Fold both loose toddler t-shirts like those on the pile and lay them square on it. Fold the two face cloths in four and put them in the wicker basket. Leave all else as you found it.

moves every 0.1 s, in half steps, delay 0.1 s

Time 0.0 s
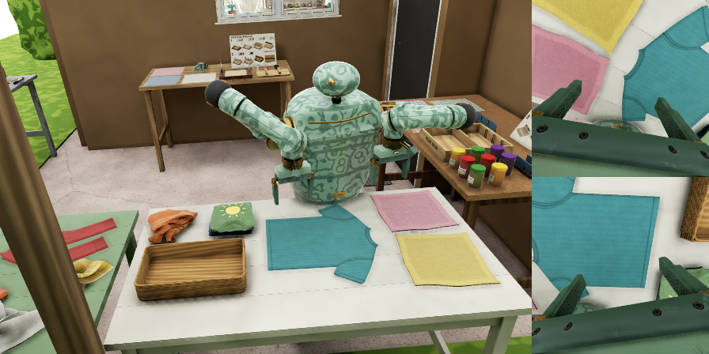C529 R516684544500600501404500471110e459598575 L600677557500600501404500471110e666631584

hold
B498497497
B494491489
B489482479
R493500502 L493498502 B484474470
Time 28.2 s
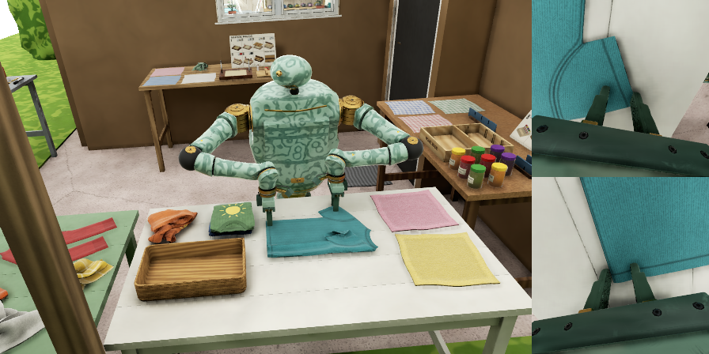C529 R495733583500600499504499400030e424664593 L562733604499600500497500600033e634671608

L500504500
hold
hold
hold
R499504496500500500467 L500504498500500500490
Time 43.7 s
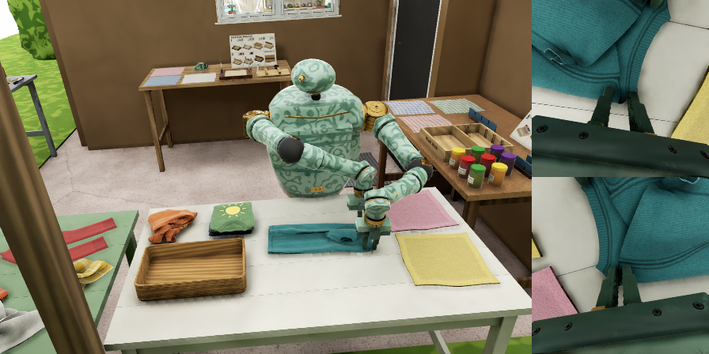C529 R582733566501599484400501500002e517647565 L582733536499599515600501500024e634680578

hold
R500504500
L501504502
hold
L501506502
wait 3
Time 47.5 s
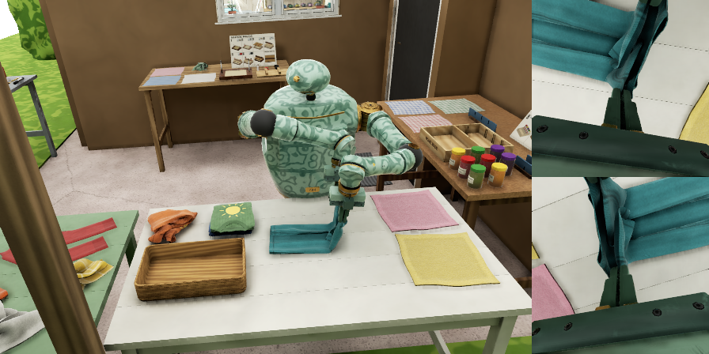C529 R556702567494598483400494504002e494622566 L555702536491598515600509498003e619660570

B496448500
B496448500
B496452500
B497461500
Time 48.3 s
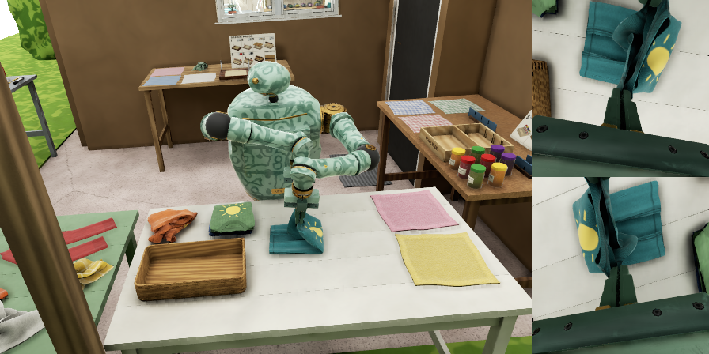C529 R522702567495599484400495504002e459622566 L521702537493598516600508497003e583660570

hold
hold
hold
hold
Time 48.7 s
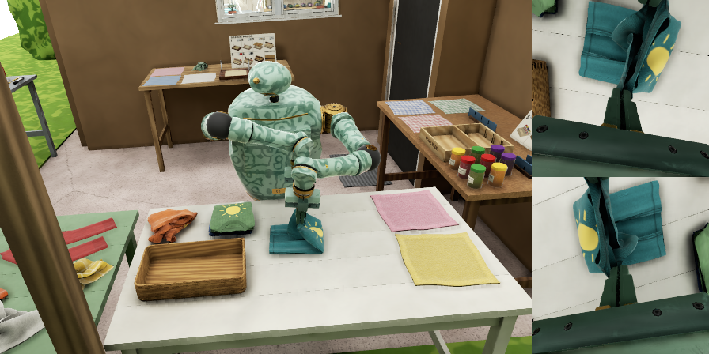C529 R522702567494599484400495504002e459622566 L521702537492598516600508497003e583660570

hold
R491506504500500494500 L489506503500500494500
R480516505501500488500 L478514505501500488500
R468524504502498484500 L470522505500502484500
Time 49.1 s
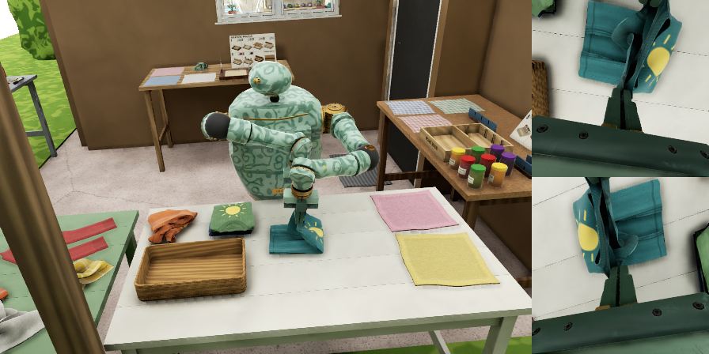C529 R521703568497599484400498504002e457622565 L520703537495599516600505497003e582660570

R464530503501498480500 L466528506501502480500
R466532504501498478500 L466532506499500477500
R466534504501498478500 L466534506499500477500
R468536502501498480500 L468536504501502480500
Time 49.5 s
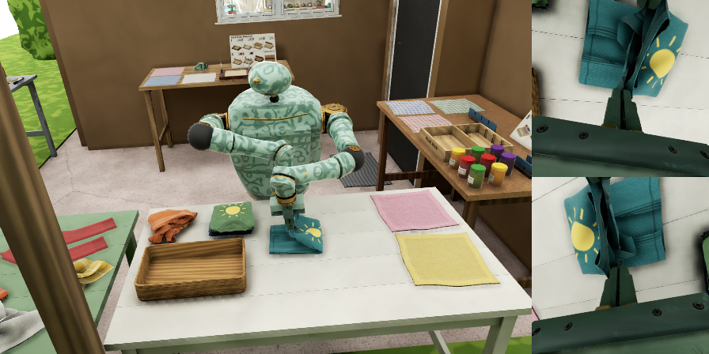C529 R514710568513598485401513502002e443629562 L513710538511598516599490497003e570659568

R468538502500498482500 L468538502500502482500
R471540501500500484500 L471540501500502484500
R473542500500500484500 L475540502500502484500
R477544501500498482500 L479542501500502484500
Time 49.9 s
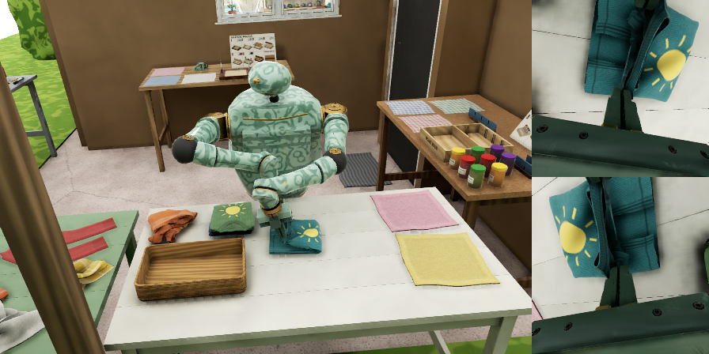C529 R507719569527595486404527501002e428640561 L506719538525595517597476495003e554661569

R481544501502498484500 L483544502500500484500
R487536501501500488500 L487536501501500488500
R494524500500500492500 L494524500500502492500
R498512501 L498512501499502496500
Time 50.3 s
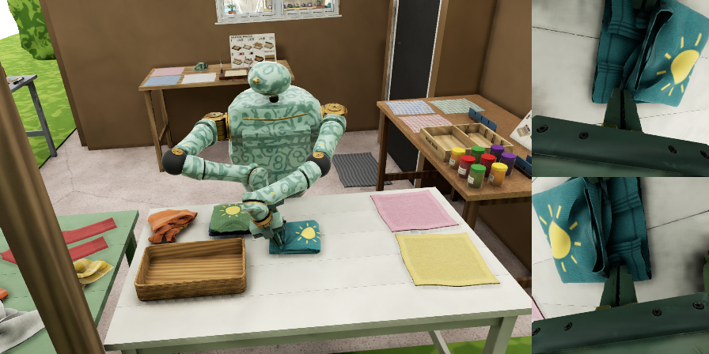C529 R504727569537592487407538501002e417652564 L503727538535592518594466494003e541666573

hold
hold
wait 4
R502500500
hold
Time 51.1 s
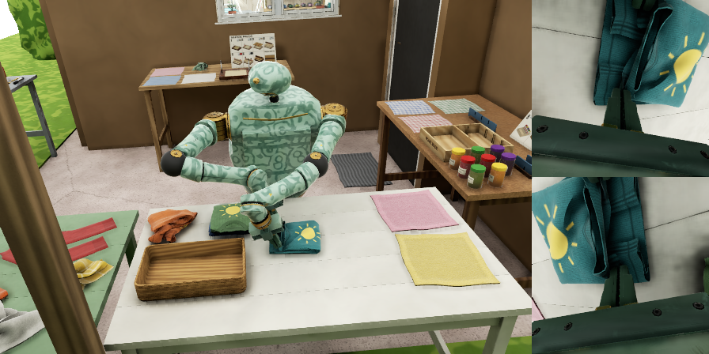C529 R504728569538592487408538501002e416654564 L503728538536592518593465494003e539667574

R500500500
hold
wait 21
R487502501499500506500 L489502501500498506500
R477504501499502512500 L479504501499498512500
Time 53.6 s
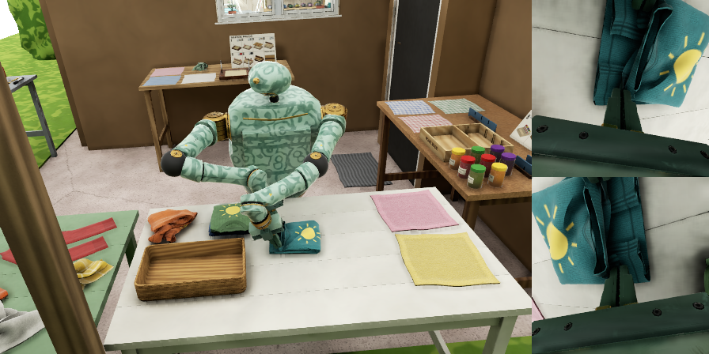C529 R504728569538592487408538501002e416654564 L503728538536592518593465494003e539667574

R483502502500502510500 L483502502500500510500
hold
hold
hold
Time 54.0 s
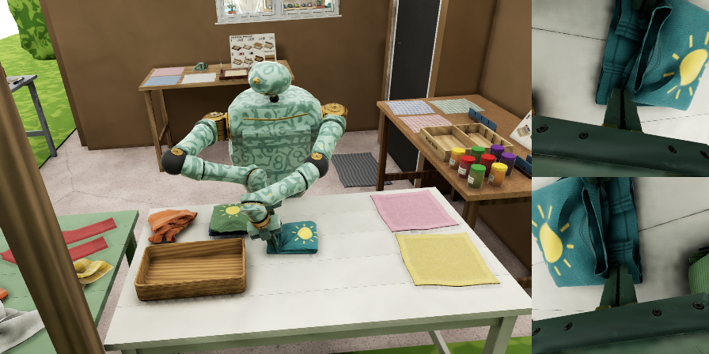C529 R501729569532594486405532501002e416652564 L500729539530594518595470494003e539667574

hold
R500500502499500504520 L498500500499498506519
R498498501500500510500 L496498499498498510500
R493490502500500515500 L496490501499500514500
R493482502500500518500 L493482502498500518500
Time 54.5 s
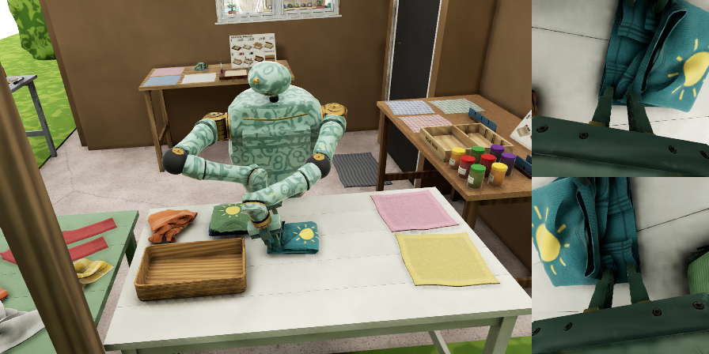C529 R500729569529595486404529501022e418651563 L499729538526595517596474495022e542668573

R495478503499502520500 L496478501497498520500
R502476500498502518500 L500476500500498518500
R506476501498502518500 L504476501500498518500
R508478502500500516500 L508476500500498516500
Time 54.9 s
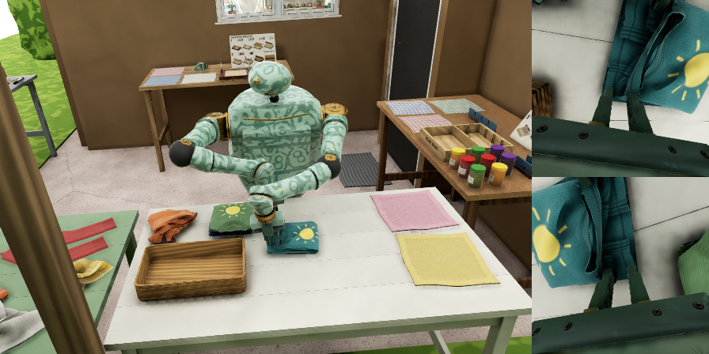C529 R499725569515598485401516502022e426642561 L498725538513598516599488496022e551667570

R514482501500500515500 L514482501499500514500
R516488502500500510500 L516490502500500510500
R522494501499500506500 L522494501500498506500
R525496500499502506500 L525496500500500506500
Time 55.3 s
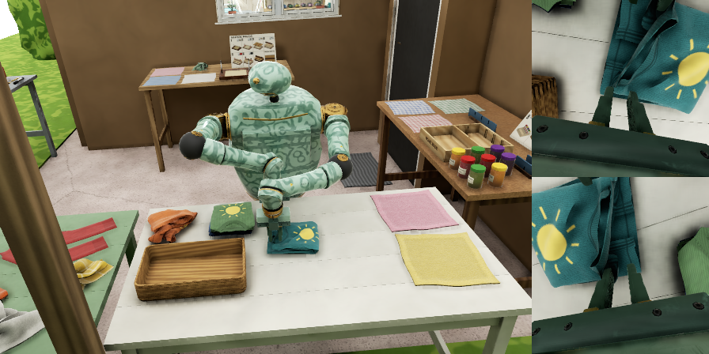C529 R502721569505599485400505502022e436636561 L501721539502599515600498497022e560668569

R523496499 L521498499
R516498500501500502500 L516498500500500502500
R508500502
hold
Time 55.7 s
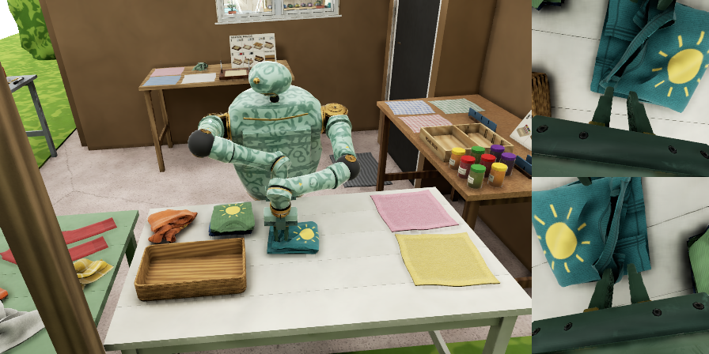C529 R506721569501599484400502503022e443635560 L506720538499599515600501497022e566668569

hold
hold
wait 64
R494500500
R485502500
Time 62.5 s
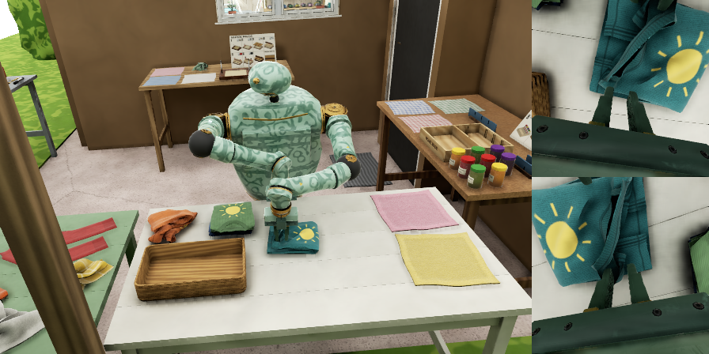C529 R507721569501599485400502503022e443635560 L506721538499599515600501497022e567669569

R477506501
R475510502498500500500
R475510502499500498500
R475512502499500496500
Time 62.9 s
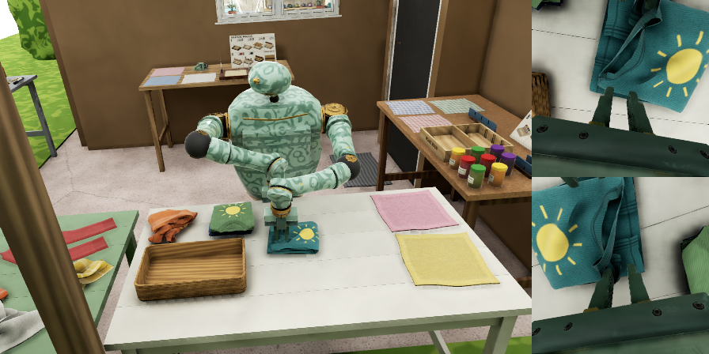C529 R502722569501599484400502503022e439636560 L506721538499599515600501497022e567669569

R477514502500500494500
R479514503500500492500
R477514502500500490500
R477512502500498490500
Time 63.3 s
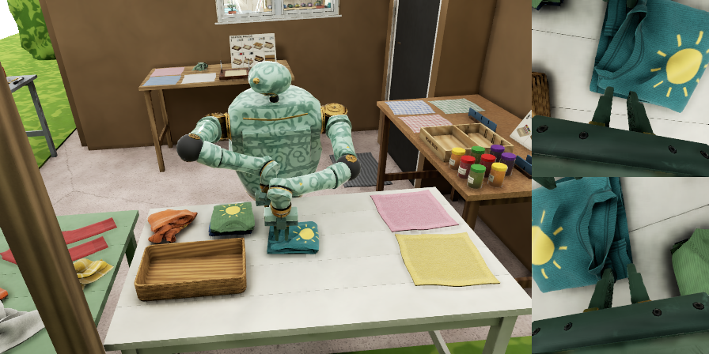C529 R497725569506599484400507502022e431639561 L506721538499599515600501497022e567669569

R475510502500498492500
R477510501500500494500
R481506501501500494500
R487504501
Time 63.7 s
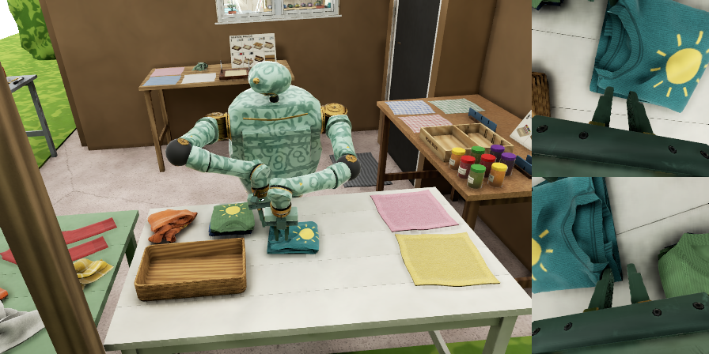C529 R492728569513598485401514502022e421643563 L506720538499599515600501497022e567669569

R494502500
L502500500
hold
hold
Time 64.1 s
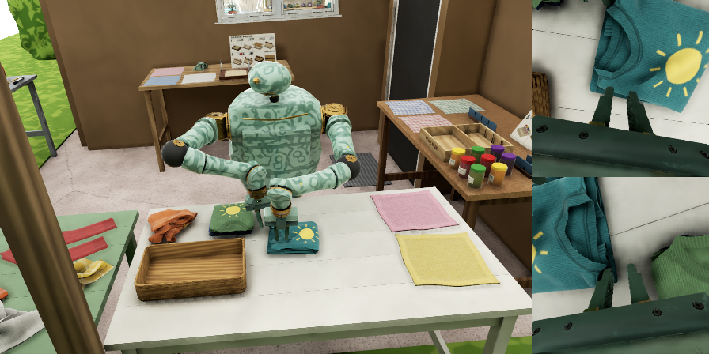C529 R491728570514598485401515502022e418644563 L506721538499599515600501497022e567669569

L500498502
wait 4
R494486500
R491474502
R500468502499500504500
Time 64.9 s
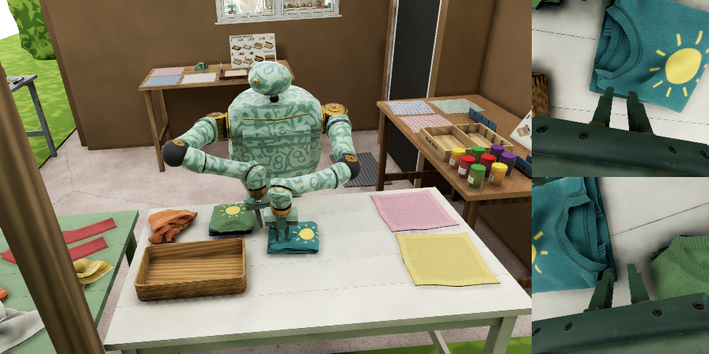C529 R490727569514598485401515502022e418643564 L506721538499599515600501497022e567669569

R509468498499500506500
R509478498
R504492499
hold
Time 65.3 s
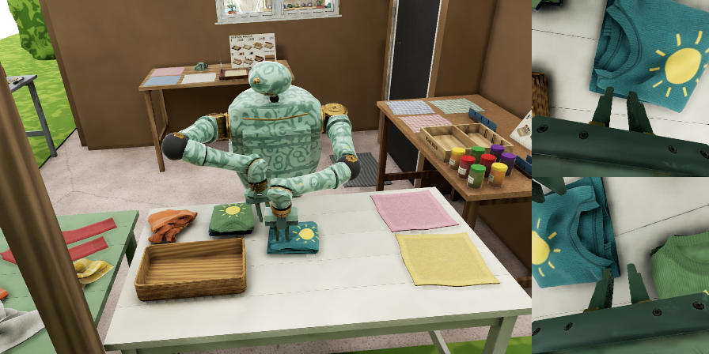C529 R491721569512598485401512502022e419638564 L506721538499599515600501497022e567669569

hold
R508500500500500500530 L498502501500500500530
R516502500 L491504504500500498500
R525504500501502502500 L486506505501500494500
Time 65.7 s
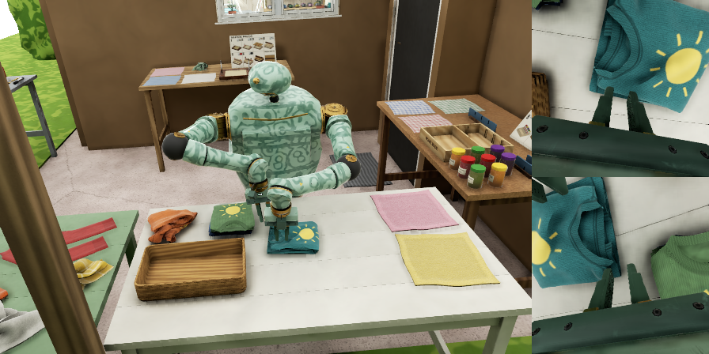C529 R491721569512598485401512502029e420638564 L506721538499599515600501497026e566669569

R530504497 L484508504500500492500
R530504497 L484510504500500492500
R530504497 L484508504500500494500
R525502500500500502500 L486506505501502496500
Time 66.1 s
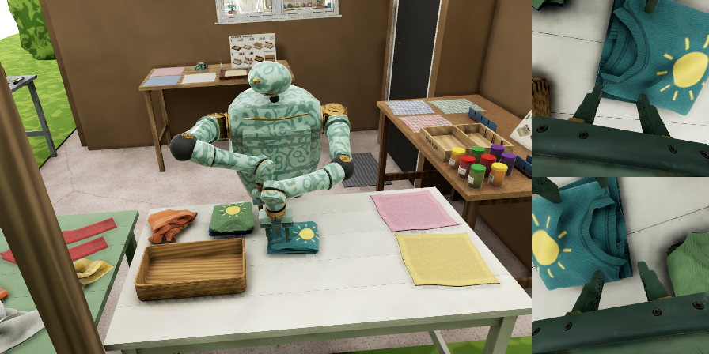C529 R497722568510598485401511503052e428638562 L502723539504599516600496497052e561668569

R516500500 L493504504501502496500
R508500500
L498498501
hold
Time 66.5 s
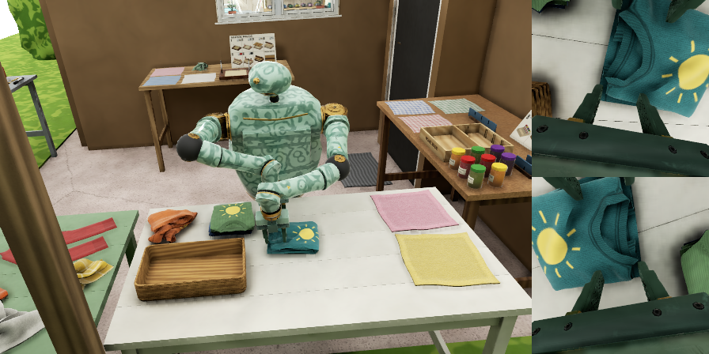C529 R501723568509598485401510503052e432638561 L500724540507598517600493496052e557668570

hold
R498504501500500500504 L500504500500500500504
R498510501 L498510500
R496516501 L496516501
